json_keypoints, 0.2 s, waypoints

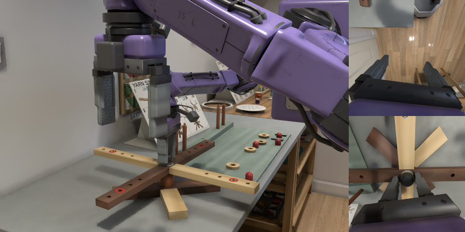R 445 32 117, 0 0 -100, -6 100 0, 44. L 260 501 354, 0 0 -100, -98 21 0, 94. Base. Camera -24 935 490, 43 -87 -24, -90 -44 0
{"right": {"points": [445.2, 31.4, 236.7, 446.9, -0.3, 116.6, 443.2, 63.8, 116.8]}, "left": {"points": [259.8, 500.1, 473.8, 204.3, 512.6, 353.7, 315.7, 488.5, 353.8]}, "base": [0.0, 0.0, 0.000]}

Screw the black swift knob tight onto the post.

{"right": {"points": [445.5, 31.8, 236.5, 466.3, 7.7, 116.4, 424.1, 56.1, 116.6]}, "left": {"points": [260.1, 500.1, 473.7, 204.6, 512.6, 353.7, 316.0, 488.5, 353.7]}, "base": [0.0, -0.1, 0.000]}
